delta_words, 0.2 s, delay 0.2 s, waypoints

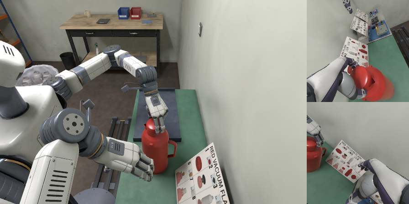R -78 463 253, 0 100 0, 100 0 5, 96, tips 15 -12 123, 21 106 124, 4 106 125, -13 107 122, -28 104 102. L -4 590 532, 1 100 0, -43 1 90, 69, tips 15 -6 124, 24 -90 125, 6 -90 125, -10 -43 56, -22 -42 51. Base. Camera 1716, -1 65 76, 100 2 0

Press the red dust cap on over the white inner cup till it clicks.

R right 2 away 1 tipaway 0 L down 14 away 1 tipleft 1 close 16t503463494i498521499m500519497r500501500l501500500 B500500500
